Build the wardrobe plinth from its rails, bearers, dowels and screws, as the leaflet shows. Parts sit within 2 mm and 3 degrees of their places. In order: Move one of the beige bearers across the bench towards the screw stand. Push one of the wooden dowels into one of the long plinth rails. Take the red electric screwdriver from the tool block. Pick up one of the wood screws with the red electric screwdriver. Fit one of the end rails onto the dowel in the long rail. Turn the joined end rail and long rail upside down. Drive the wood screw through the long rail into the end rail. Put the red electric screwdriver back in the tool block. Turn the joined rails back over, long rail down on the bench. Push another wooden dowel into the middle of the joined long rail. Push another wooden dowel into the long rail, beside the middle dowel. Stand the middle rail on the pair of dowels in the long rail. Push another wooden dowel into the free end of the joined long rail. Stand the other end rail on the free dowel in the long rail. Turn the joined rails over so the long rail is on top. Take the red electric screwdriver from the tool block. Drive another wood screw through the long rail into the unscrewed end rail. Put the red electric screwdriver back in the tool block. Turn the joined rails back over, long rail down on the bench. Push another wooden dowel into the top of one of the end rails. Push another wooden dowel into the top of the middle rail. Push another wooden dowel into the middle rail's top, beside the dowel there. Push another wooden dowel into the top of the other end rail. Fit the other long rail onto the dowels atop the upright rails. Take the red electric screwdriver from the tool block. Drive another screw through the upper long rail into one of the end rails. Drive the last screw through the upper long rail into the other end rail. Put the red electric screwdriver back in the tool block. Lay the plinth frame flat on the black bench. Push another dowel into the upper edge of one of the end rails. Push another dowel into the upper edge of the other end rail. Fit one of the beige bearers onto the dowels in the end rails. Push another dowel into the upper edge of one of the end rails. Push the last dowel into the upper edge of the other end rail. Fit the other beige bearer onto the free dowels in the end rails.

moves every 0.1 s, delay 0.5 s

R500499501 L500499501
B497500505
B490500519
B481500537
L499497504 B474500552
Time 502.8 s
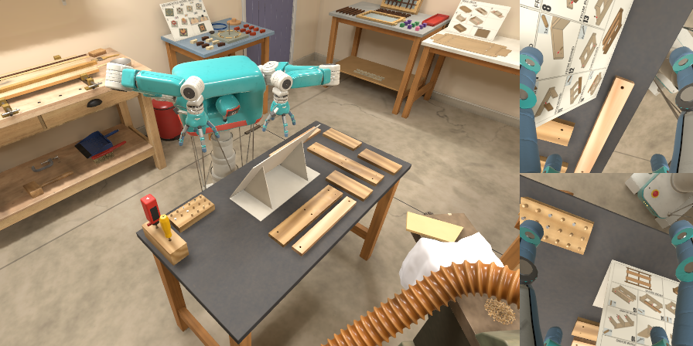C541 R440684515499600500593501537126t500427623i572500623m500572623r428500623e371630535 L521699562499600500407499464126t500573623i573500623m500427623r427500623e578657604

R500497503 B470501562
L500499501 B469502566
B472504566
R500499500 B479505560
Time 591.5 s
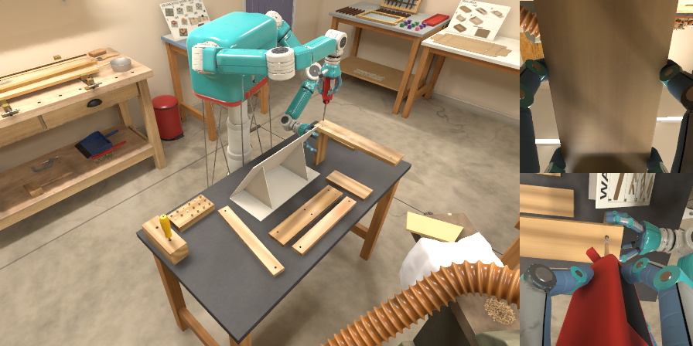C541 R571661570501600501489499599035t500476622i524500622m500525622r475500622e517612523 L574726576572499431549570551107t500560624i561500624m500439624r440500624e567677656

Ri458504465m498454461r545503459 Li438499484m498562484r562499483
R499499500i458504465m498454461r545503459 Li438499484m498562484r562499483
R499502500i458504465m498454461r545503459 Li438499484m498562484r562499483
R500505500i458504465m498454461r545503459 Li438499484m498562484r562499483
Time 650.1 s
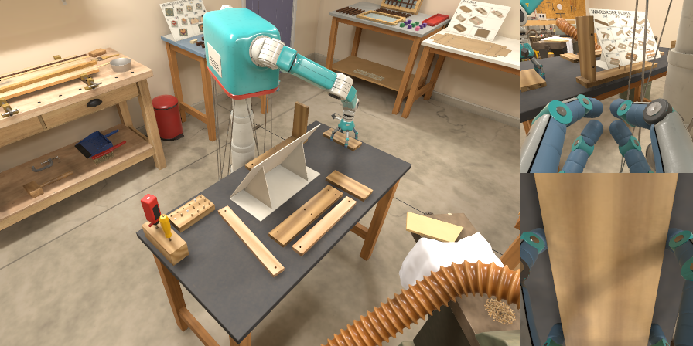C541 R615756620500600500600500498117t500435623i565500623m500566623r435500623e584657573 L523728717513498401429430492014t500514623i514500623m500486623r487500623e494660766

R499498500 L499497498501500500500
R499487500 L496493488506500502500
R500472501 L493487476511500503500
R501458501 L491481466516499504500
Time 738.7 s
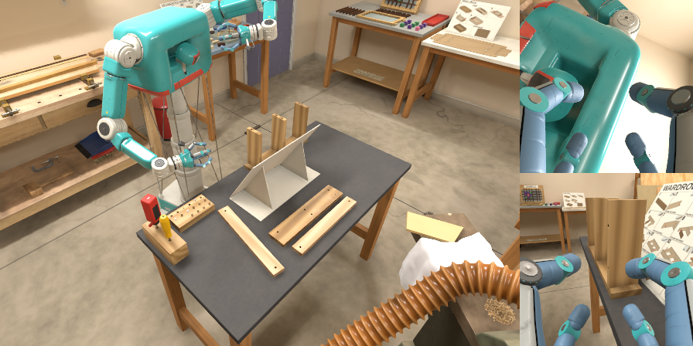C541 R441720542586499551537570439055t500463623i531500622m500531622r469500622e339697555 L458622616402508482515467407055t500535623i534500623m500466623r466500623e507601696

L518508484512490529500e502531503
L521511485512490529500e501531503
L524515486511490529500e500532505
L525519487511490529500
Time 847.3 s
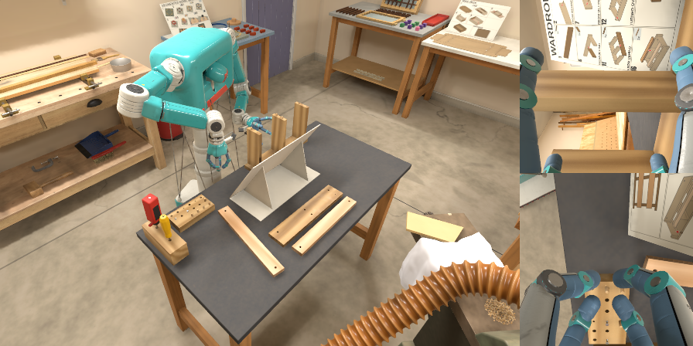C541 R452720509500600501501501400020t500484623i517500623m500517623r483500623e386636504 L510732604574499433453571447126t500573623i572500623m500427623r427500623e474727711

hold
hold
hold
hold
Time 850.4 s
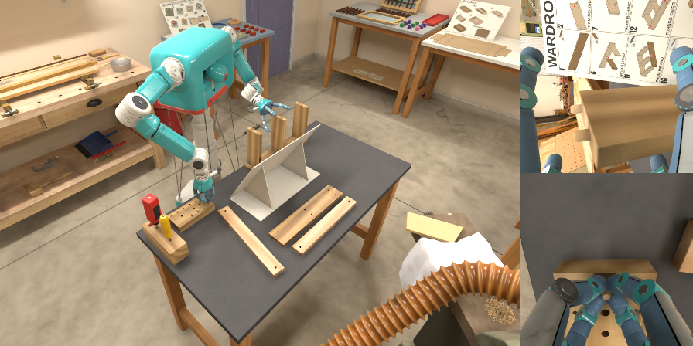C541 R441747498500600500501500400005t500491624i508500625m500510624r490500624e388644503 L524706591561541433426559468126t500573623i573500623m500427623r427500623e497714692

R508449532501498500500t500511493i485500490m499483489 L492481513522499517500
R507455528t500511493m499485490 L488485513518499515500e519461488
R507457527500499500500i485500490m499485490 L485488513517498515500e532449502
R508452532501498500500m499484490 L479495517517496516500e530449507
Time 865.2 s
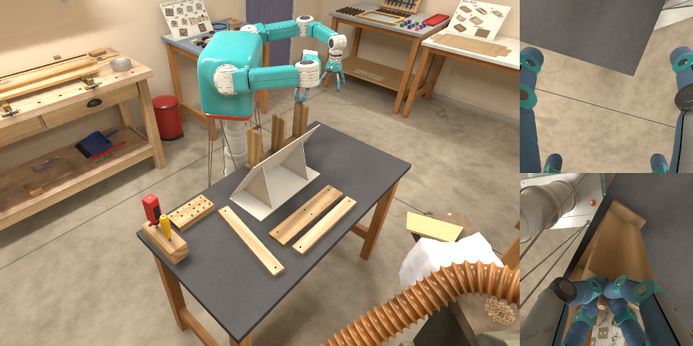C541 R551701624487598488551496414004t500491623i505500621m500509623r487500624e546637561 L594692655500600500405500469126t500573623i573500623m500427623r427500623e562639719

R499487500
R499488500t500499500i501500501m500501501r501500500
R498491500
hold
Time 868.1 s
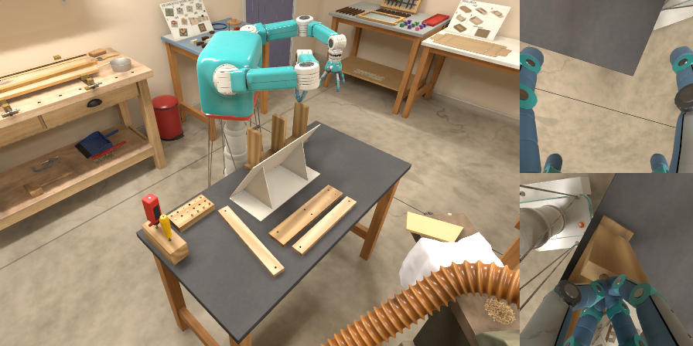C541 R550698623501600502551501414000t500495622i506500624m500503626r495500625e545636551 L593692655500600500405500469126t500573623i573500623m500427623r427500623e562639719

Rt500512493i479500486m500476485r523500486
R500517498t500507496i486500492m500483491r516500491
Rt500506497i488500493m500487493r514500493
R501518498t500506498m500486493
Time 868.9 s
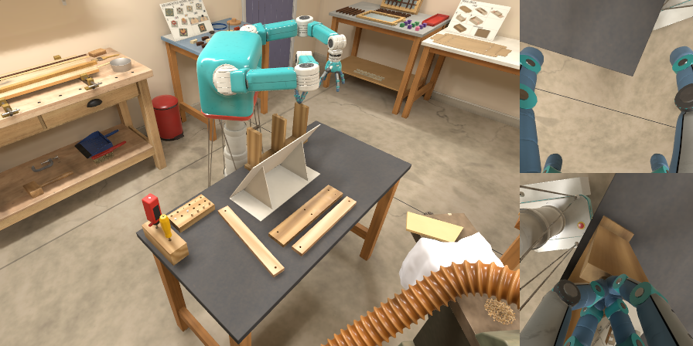C541 R550699623501600502551501414000t500496622i507500625m500504627r494500626e545636551 L593692655500600500405500469126t500573623i573500623m500427623r427500623e562639719

R503492494t500501500i497500499m500497499r503500499
R506477486498501500500t500501499i501500500m500502499r498500499
R510465476499502500500t500497499i504500499m500508497r493500498
R515466462500503500500t500487500i510500498m500516498r487500497
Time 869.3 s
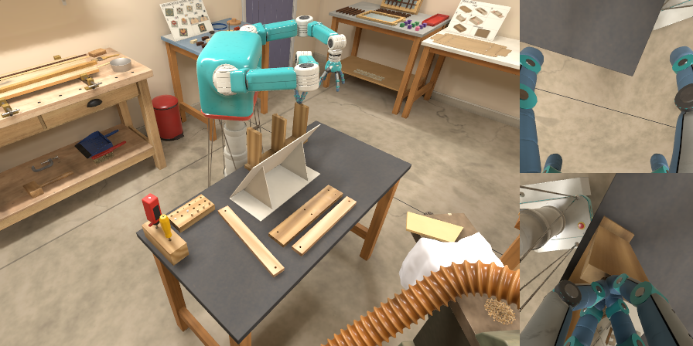C541 R550699623501600502551501414000t500496622i508500625m500505627r494500626e545637551 L593692655500600500405500469126t500573623i573500623m500427623r427500623e562639719

R521471450500504500500t500479500i517500498m500520497r481500498
R525475443500504500500t500474501i523500499m500524498r476500499
R526477441500505500500t500473500i526500499m500526498r474500499
R524478442500505500500t500473500i528500500m500528499r473500499
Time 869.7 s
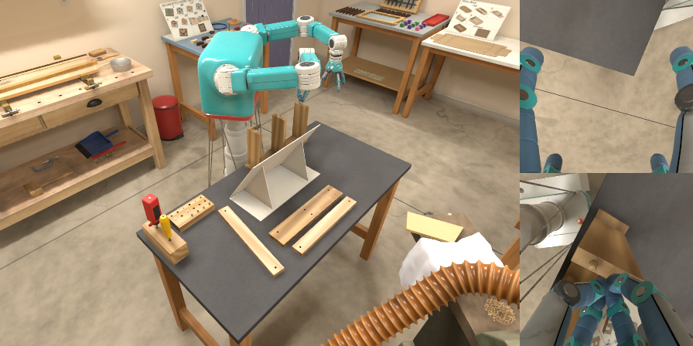C541 R553691617500600500550500413000t500493623i510500625m500507627r492500626e543632546 L594692655500600500405500469126t500573623i573500623m500427623r427500623e562639719

R523480441499505500500t500473500i528500500m500528500r472500500e477491467
R521485439499505500500t500474500i528500500m500528500r472500500
R519489437500506499500t500482500i524500499m500524499r476500499
R516495435500506499500t500490499i515500499m500515499r485500499
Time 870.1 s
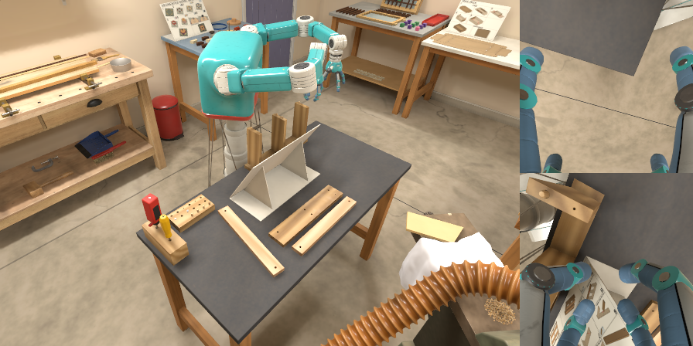C541 R564680593500600501544501410053t500465624i532500623m500532624r468500623e535628527 L594692655500600500405500469126t500573623i573500623m500427623r427500623e562639719

R514501434499506500500t500495499
R510508435499507500500
R507514435499508500500
R503520437500508500500
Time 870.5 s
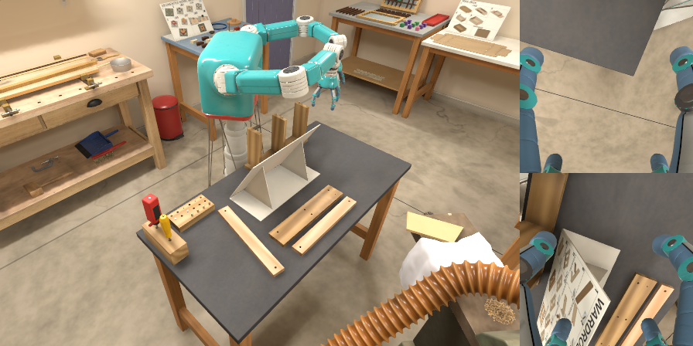C541 R573673567500600501537501407120t500432624i566500624m500566624r434500624e525626513 L594692655500600500405500469126t500573623i573500623m500427623r427500623e562639719

R499526439500507500500
R494533444499507499500e478510483
R490539448499508499500
R484545455500507500500
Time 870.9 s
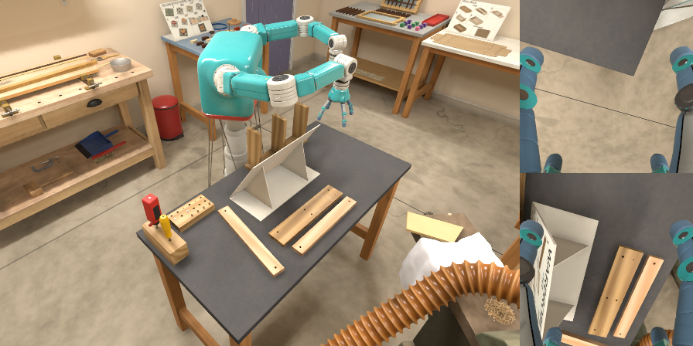C541 R577676542500600500528500404126t500427623i573500623m500573623r427500623e518628505 L594692655500600500405500469126t500573623i573500623m500427623r427500623e562639719

R480550462500507500500
R477554469499506499500
R475555475499505499500
R474554477500505500500
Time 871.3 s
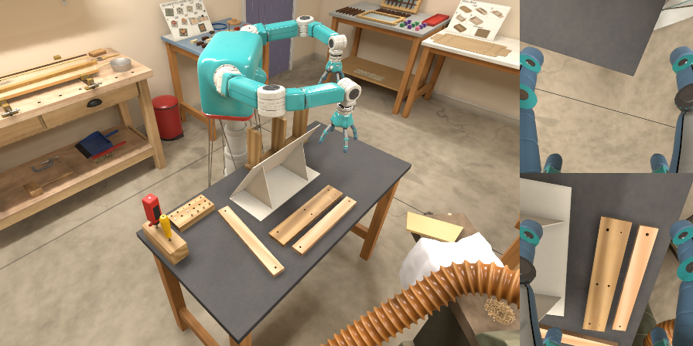C541 R576691513500600500515500401126t500427623i573500623m500573623r427500623e506634495 L594692655500600500405500469126t500573623i573500623m500427623r427500623e562639719

R476550480500505500500
R481540484500504500500
R486528489500503500500
R492513494
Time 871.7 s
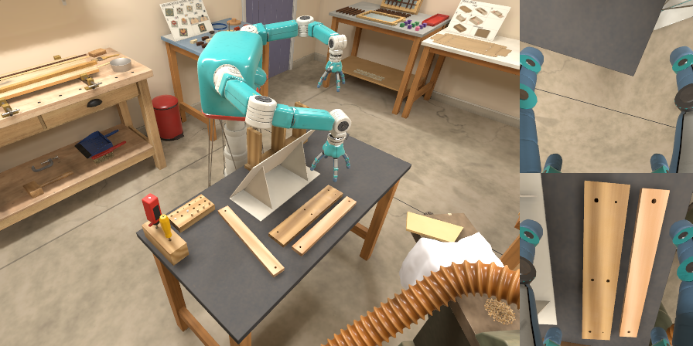C541 R566715499500600500506500400126t500427623i573500623m500573623r427500623e497642490 L594692655500600500405500469126t500573623i573500623m500427623r427500623e562639719

R497503498
hold
hold
R500510502
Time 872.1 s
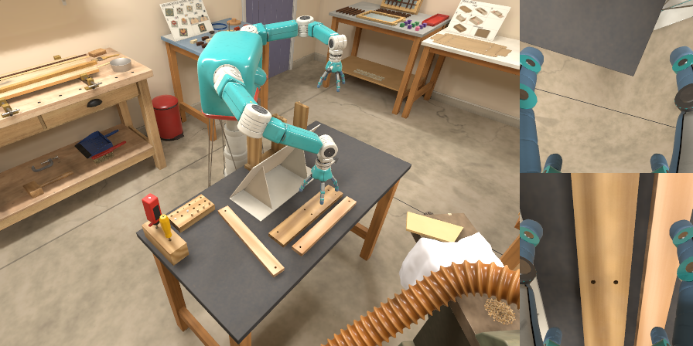C541 R558733492500600500500500400126t500427623i573500623m500573623r427500623e493648488 L594692655500600500405500469126t500573623i573500623m500427623r427500623e562639719

R500523502e508511503
R500533502e512516505
R501536502
R500532502
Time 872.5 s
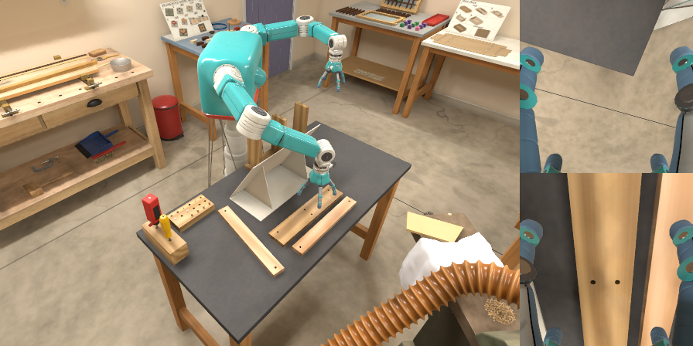C541 R557734492500600500500500400126t500427623i573500623m500573623r427500623e493649488 L594692655500600500405500469126t500573623i573500623m500427623r427500623e562639719

R499524501
R499512500
hold
R499499500
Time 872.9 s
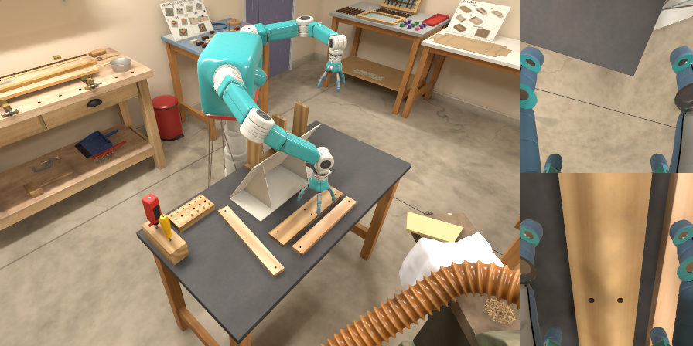C541 R558745492500600500500500400126t500427623i573500623m500573623r427500623e496653489 L594692655500600500405500469126t500573623i573500623m500427623r427500623e562639719

hold
Rt500505500i495500500m500496500r504500500
R500499500t500506500m500495500r505500500
Rt500505500i495500500m500496500r505500500
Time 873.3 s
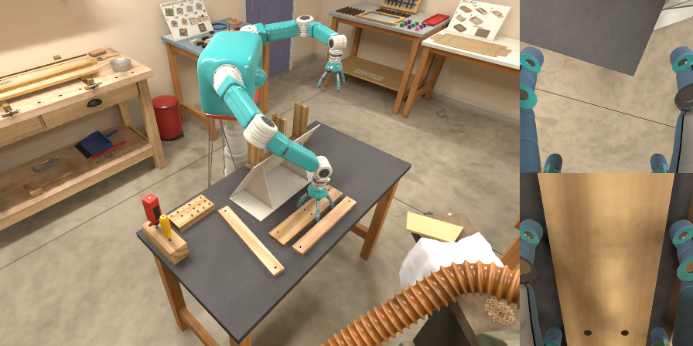C541 R558755493500600500500500400126t500427623i573500623m500573623r427500623e499660491 L594692655500600500405500469126t500573623i573500623m500427623r427500623e562639719

R499500500t500504500i495500500m500496500r504500500
Rt500503500i495500500m500496500r504500500
R499500500t500503500i495500500m500496500r504500500
Rt500498500i501500500m500496500r499500500
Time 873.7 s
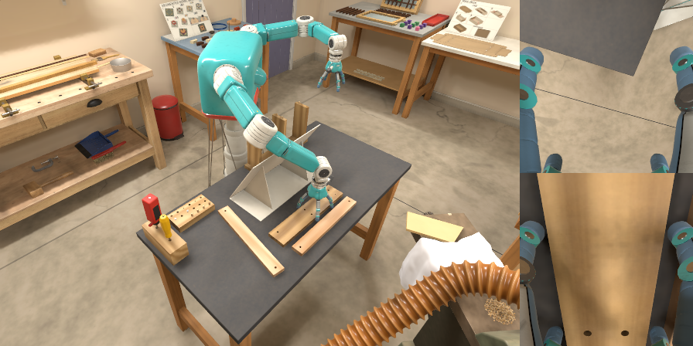C541 R558755493500600500500500400124t500431623i568500623m500569624r431500623e499660491 L594692655500600500405500469126t500573623i573500623m500427623r427500623e562639719

R499500500t500506502i490500502m500491502r510500502
R499501500t500524503i464500500m500466501r536500501
Rt500541498i443500489m500444491r558500490
Rt500545495i438500483m500438485r564500484
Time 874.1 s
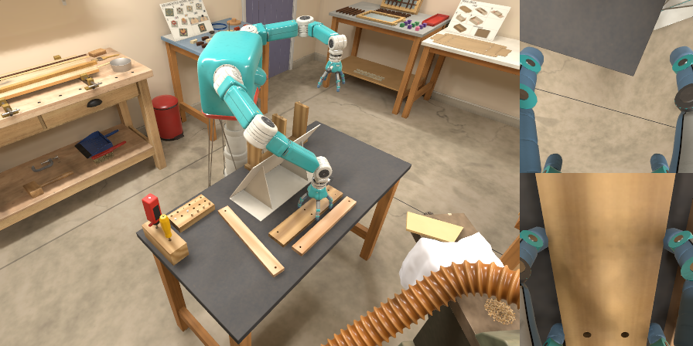C541 R558755493500600500500500400117t500435623i564500623m500565624r435500623e499660491 L594692655500600500405500469126t500573623i573500623m500427623r427500623e562639719

hold
R499501500
hold
hold
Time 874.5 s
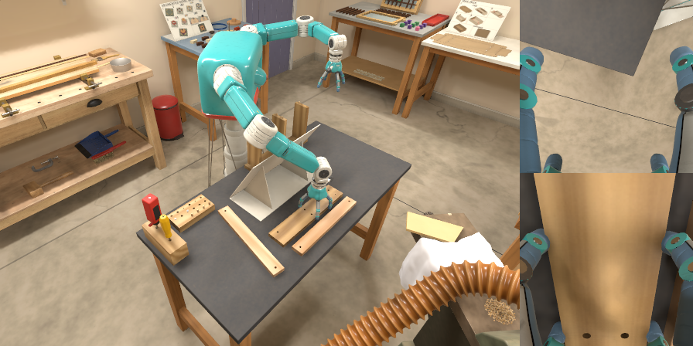C541 R558755493500600500500500400110t500437624i561500624m500561624r437500624e499660491 L594692655500600500405500469126t500573623i573500623m500427623r427500623e562639719

R499488500
R499474500
R501455499
R500441501
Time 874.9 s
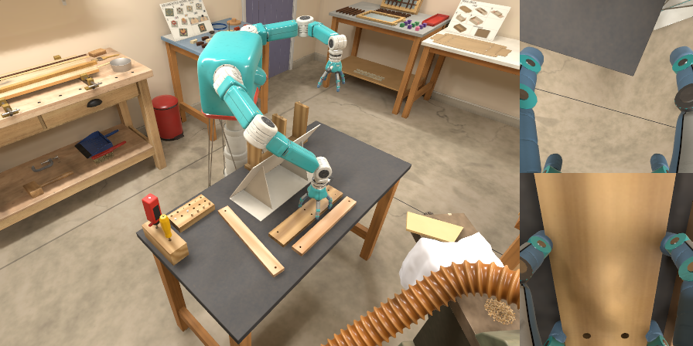C541 R558755493500600500500500400109t500438624i560500624m500560624r438500624e499660491 L594692655500600500405500469126t500573623i573500623m500427623r427500623e562639719

R500434500
R500434500
R499437500
R499441500
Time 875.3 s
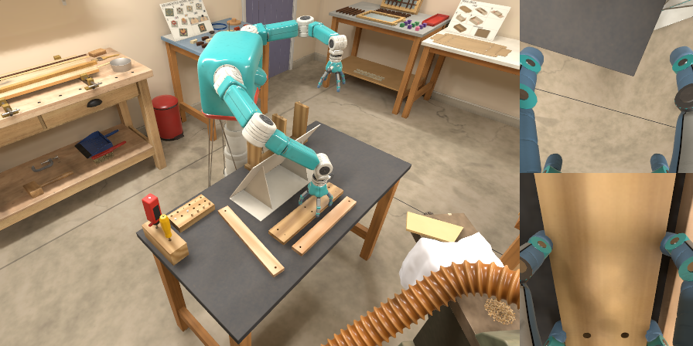C541 R558746492500600501500501400109t500438624i560500624m500560624r439500624e496654489 L594692655500600500405500469126t500573623i573500623m500427623r427500623e562639719

R499453501
R500467501
R500481500
hold
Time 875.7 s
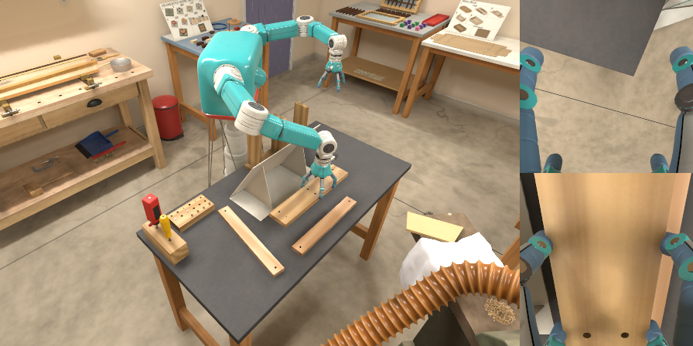C541 R558722492500600500500500400109t500438624i560500624m500560624r439500624e491644488 L594692655500600500405500469126t500573623i573500623m500427623r427500623e562639719

hold
hold
R499496501i438499483r563499484 L499497501
R499490501e500495500 L499491501e500502501
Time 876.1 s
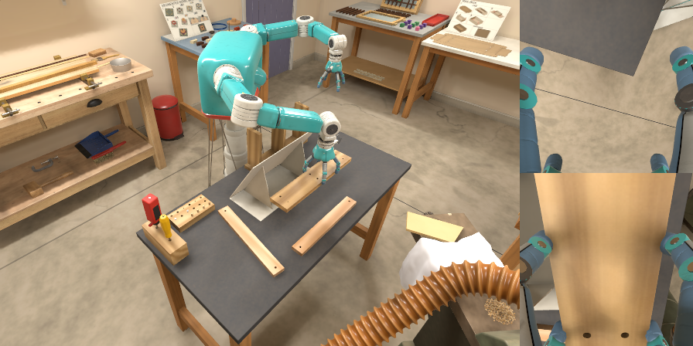C541 R558704492500600500500500400109t500438624i560500624m500560624r439500624e487636487 L594692655500600500405500469126t500573623i573500623m500427623r427500623e562639719

R499482501e499492499 L499483500e501501500
R499475500t500543495i438499483r563499484e499489499 L499476500e501495500
R499475500i438499483r563499484e499488499 L498476501e500493499
R499476501i438499483r563499484e499486499 L498478501e500492499
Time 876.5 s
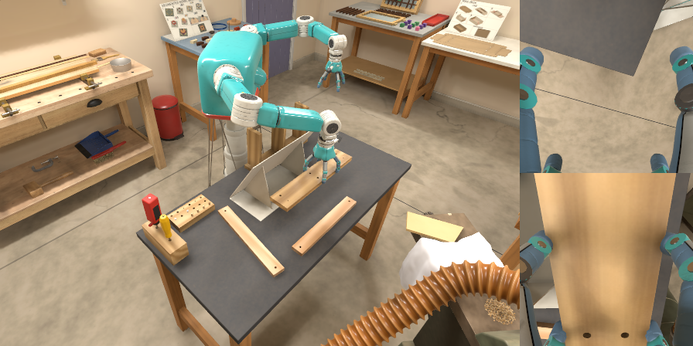C541 R558704492500600500500500400109t500438624i560500624m500560624r439500624e487636487 L594692655500600500405500469126t500573623i573500623m500427623r427500623e562639719

R499475501i438499483r563499484e499484499 L499476500e500489498
R499475501i438499483r563499484e500484499 L499476500e500487498
R499476500i438499483r563498484e500484500 L499477500e499487498
R498477500i438498483r563498484e500484500 L499478501e499488499
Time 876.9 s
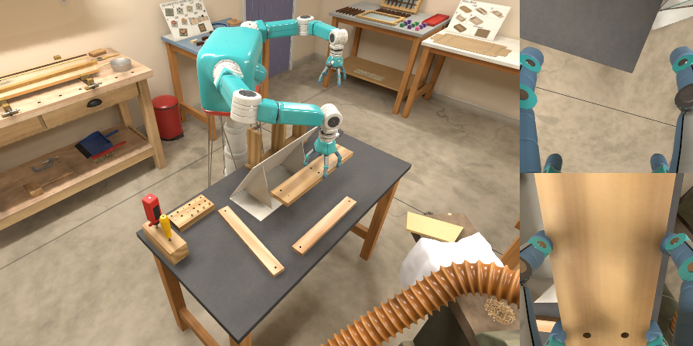C541 R558695492500600500500500400109t500438624i560500624m500560624r439500624e487632487 L594683655500600500405500469126t500573623i573500623m500427623r427500623e562637719

R498478500i438498483r563498484e499486500 L499479501e499490497
R499482501i438498483r563498484e500488500 L498484501e499494498
R499490501i438498483r563498484e501494500 L499491500e499501498
Ri438498483r563498484e501500500 Le500503498
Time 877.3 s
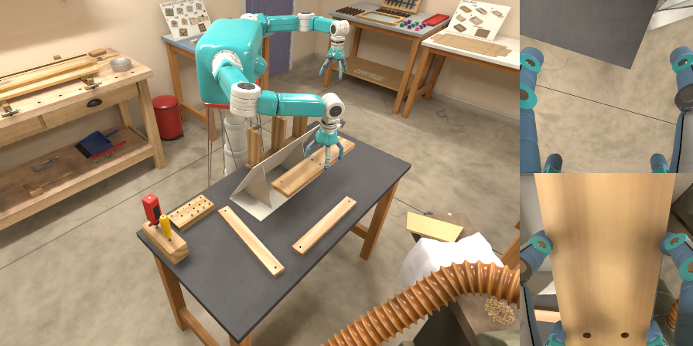C541 R558687492500600500500500400109t500438624i560500624m500560624r439500624e486626487 L594675655500600500405500469126t500573623i573500623m500427623r427500623e562633718

Ri438498483r563498484
Ri438498483r563498484
Ri438498483r563498484
Ri438498483r563498484
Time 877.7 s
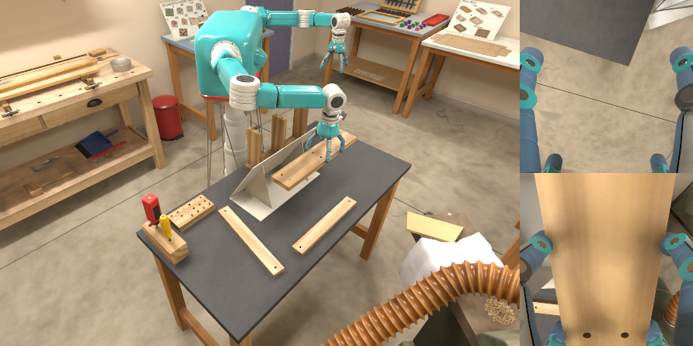C541 R558679492500600500500500400109t500438624i560500624m500560624r439500624e486620486 L594667655500600500405500469126t500573623i573500623m500427623r427500623e562629717

Ri438498483r563498484 B494500494
Ri438498483r563498484 B481500482
R495496500i438498483r563498484 B466501467
R491494500i438498483r563498484 B455501455
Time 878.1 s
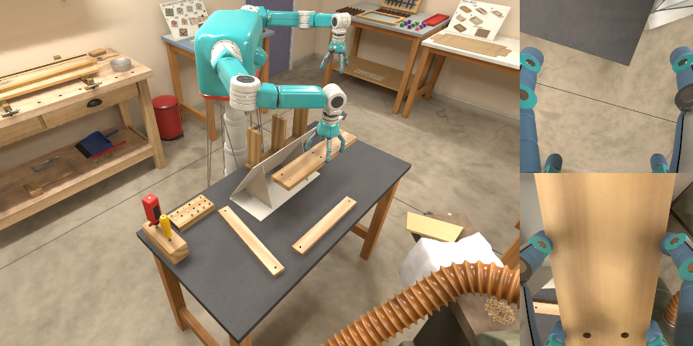C541 R558680492500600500500500400109t500438624i560500624m500560624r439500624e486620486 L594667655500600500405500469126t500573623i573500623m500427623r427500623e562629717

R491494500i438498483r563498484 L492496500 B448500448
Ri438498483r563498484 B445499442
R503499500500501501500i438498483r563498484 B447498437
Ri438498483r563498484 B455498438
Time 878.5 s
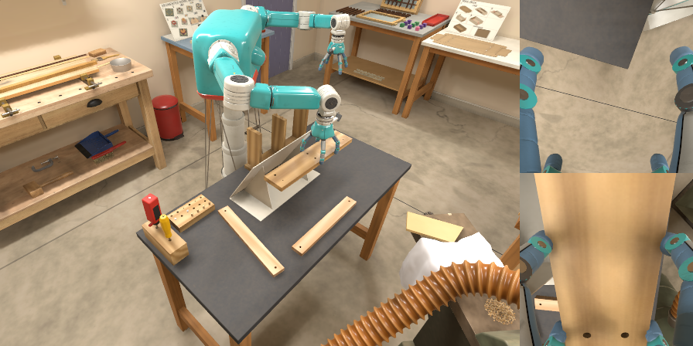C541 R545680490500600500495500400109t500438624i560500624m500560624r439500624e471620487 L589668650499600500403500474126t500573623i573500623m500427623r427500623e558629715

Ri438498483m499439484r563498484 B467497447
Ri438498483m499439484r563498484 B481496458
Ri438498483m499439484r563497484
R504500499i438497483m499439484r563497484 L503500499
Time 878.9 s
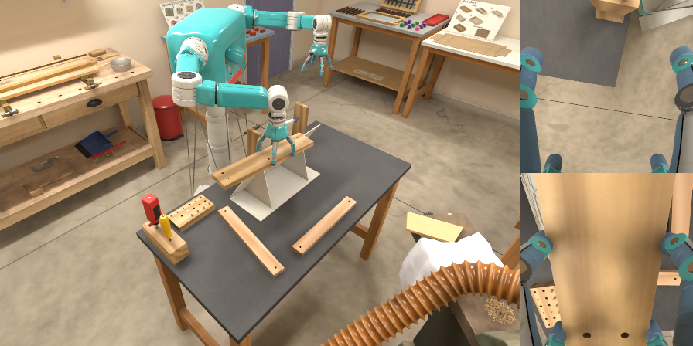C541 R503679487500600500483500401109t500438624i560500624m500560624r439500624e431620494 L566668641500600500401500486126t500573623i573500623m500427623r427500623e545630708

R503498502499499501500i438497483m499439484r563497484
Ri438497483m499439484r563497484
Ri438497483m499439484r563497484
Rt500542495i438497483m499439484r563497484
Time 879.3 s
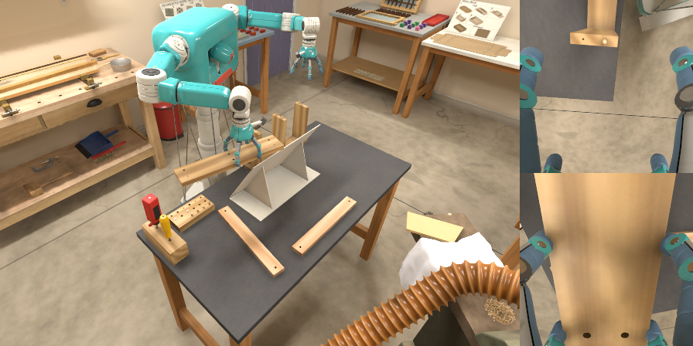C541 R481679485500600500474500403109t500438624i560500624m500560624r439500624e410620497 L557667633500600500400500494126t500573623i573500623m500427623r427500623e542629701

R501498500i438497483m499439484r563497484
Ri438497483m499439484r563497484
Ri438497483m499439484r563497484
Ri438497483m499439484r563497484 B500500500
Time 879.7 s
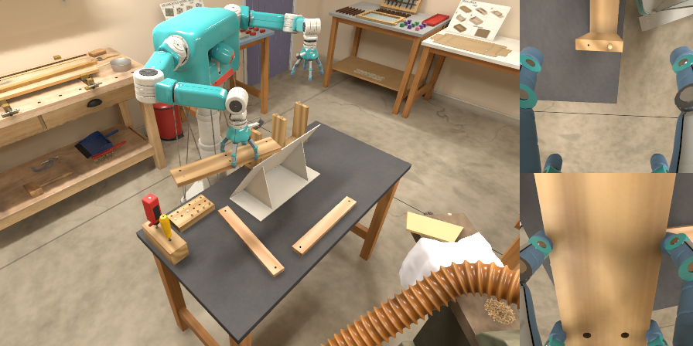C541 R480679485500600500474500404109t500438624i560500624m500560624r439500624e409620498 L557667632500600500400500495126t500573623i573500623m500427623r427500623e543629701

R502492507502501498500i438497483m499439484r563497484 L496498499497502502500
R508485516505503495500i438497483m499439484r563497484 L494499496492506506500
R511475528509505491500i438497483m499439484r563497484 L489499494486509511500
R515465538513507488500i438497483m499439484r563497484 L483498491482512514500
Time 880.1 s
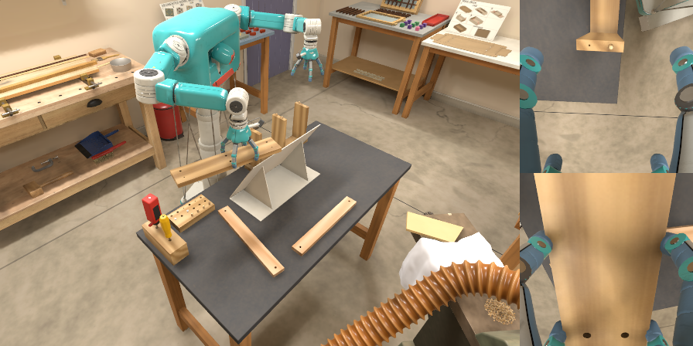C541 R480680485500600500474500404109t500438624i560500624m500560624r439500624e409620498 L558668632500600500400500495126t500573623i573500623m500427623r427500623e543629700

R518462544516508486500i438497483m499439484r563497484 L481499489479514515500
R521463547518508484500i438497483m499439484r563497484 L482500488477514516500
R522465550520508484500i438497483m499439484r563497484 L482501488476514515500
R523467552521508484500i438497483m499439484r563497484 L482500488475513514500
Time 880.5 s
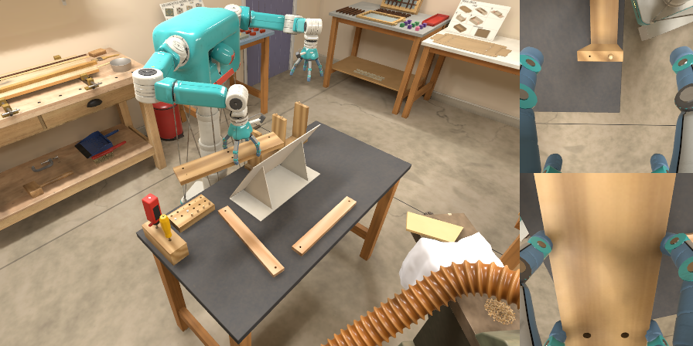C541 R483676489506600505471507405109t500438624i560500624m500560624r439500624e409620498 L556668630493599493400493501126t500573623i573500623m500427623r427500623e543631702

R523471553522508485500i438497483m499439484r563497484 L481500488474512513500
R524474554523508485500i438497483m499439484r563497484 L481501488473511513500
R525479555524507485500i438497483m499439484r563497484e504509499 L481501488473510512500
R525482557525506484500i438497483m499439484r563496484 L481501487472508511500
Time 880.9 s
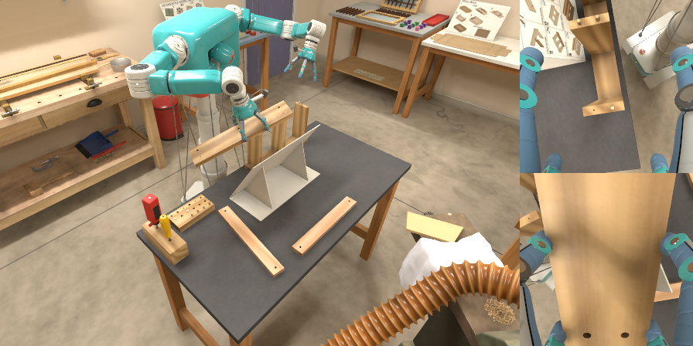C541 R492661509529592527465537414109t500438624i560500624m500560624r439500624e405616498 L547668624466588466407475527126t500573623i573500623m500427623r427500623e541641706

R525485558526506485500i438497483m499439485r563496484 L480501487471507510500
R525490558526505485500i438496483m499439485r563496484 L480502487471506510500
R525496558526504485500i438496483m499439485r563496484 L479502485472504509500
R525501556526503486500i438496483m499439485r563496484 L475502481473503509500
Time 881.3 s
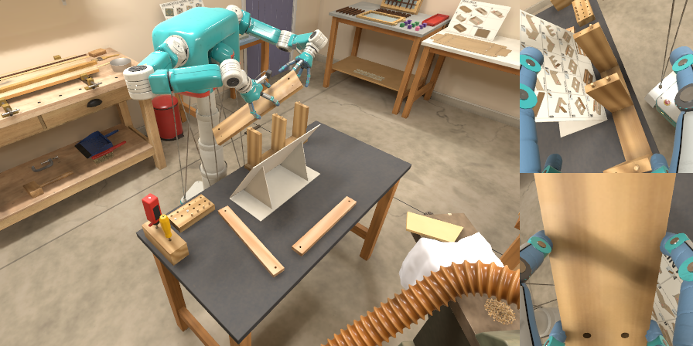C541 R503650533553569549468570436109t500438624i560500624m500560624r439500624e403617498 L538668618443560445420473553126t500573623i573500623m500427623r427500623e536655708

R521502548522502489500i438496483m499439485r563496484 L475501480480503506500
R515502537516501492500i438496483m499439485r563496484 L477499481490502503500
R508500523510501495500i438496483m499439485r563496484 L484498487496500501500
R502499510i438496483m499439485r563496484 L492499495
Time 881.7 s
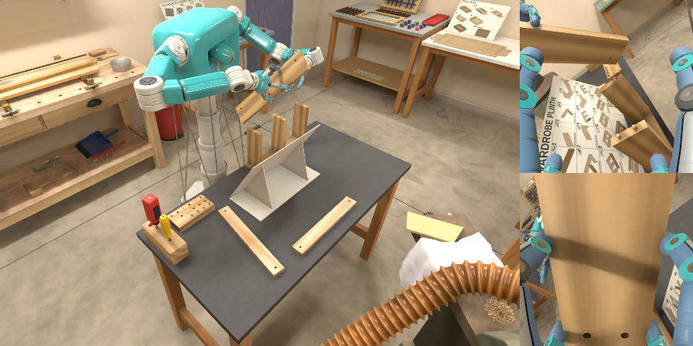C541 R517645561571528565486596474109t500438624i560500624m500560624r439500624e413632498 L528668611429518432430490571126t500573623i573500623m500427623r427500623e524675703

R499497503501500499500i438496483m499439485r563496484
R499498501i438496483m499439485r563496484
Ri438496483m499439485r563496484
Ri438496483m499439485r563496484
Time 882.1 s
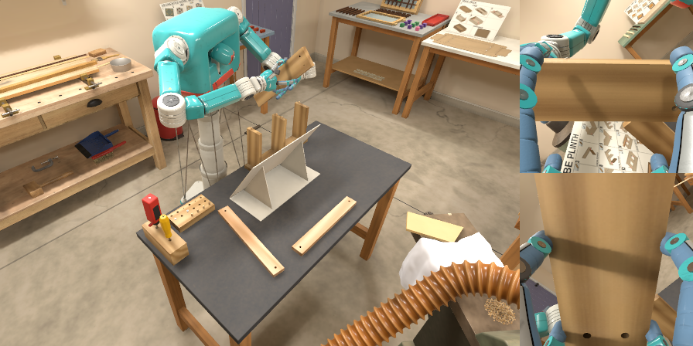C541 R524645576574502567499600499109t500438624i560500624m500560624r439500624e424646502 L520668603426500432432500574126t500573623i573500623m500427623r427500623e517682696

Ri438496483m499439485r563496484 L495499498500501500500
R499497501501500500500i438496483m499439485r563496484 L489499493500503499500
Ri438496483m499439485r563496484 L486498489500503499500
R499498500i438496483m499439485r563496484 L486498488
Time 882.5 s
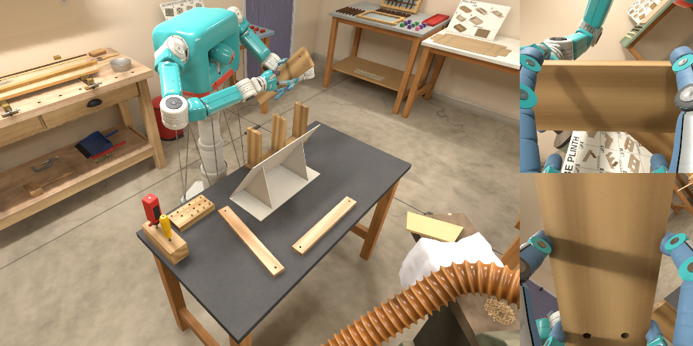C541 R524645577574501567500600500109t500438624i560500624m500560624r439500624e424647502 L519668603426500432432500574126t500573623i573500623m500427623r427500623e517682696

Ri438496483m499439485r563496484 L489499492
Ri438496483m499439485r563496484 L494499497
Ri438496483m499439485r563496484
Ri438496483m499439485r563496484
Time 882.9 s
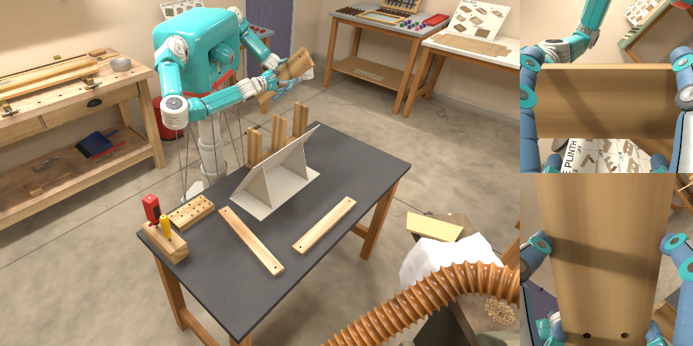C541 R525645577574500567500600500109t500438624i560500624m500560624r439500624e424648502 L516668601424500434434501576126t500573623i573500623m500427623r427500623e516682694

Ri438496483m499439485r564496484 Lt500499500i499500500m500501500r501500500
Ri438496483m499439485r564496484 Lt500495500i495500500m500505500r505500500
Ri438496483m499439485r564496484 L498498500t500495500
Ri438496483m499439485r563496483 Lt500496500i496500500m500504500r504500500
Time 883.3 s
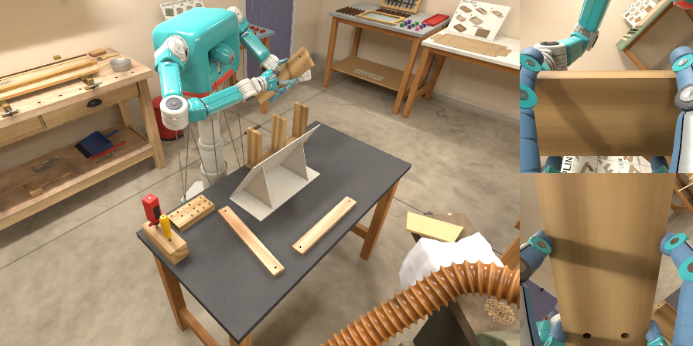C541 R525645577574500567500600500109t500438624i560500624m500560624r439500624e424648502 L513668598424500435435501576126t500573623i573500623m500427623r427500623e516683692

Ri438496483m499439485r564496483 L498499499t500496500i496500500m500499500r504500500
Ri438496483m499439485r564496483 Li496500500r504500500
Ri438496483m499439485r564496483 L498498500t500497500i496500500r504500500
Ri438496483m499439485r564496483 L497498500t500497500i496500500r499500500
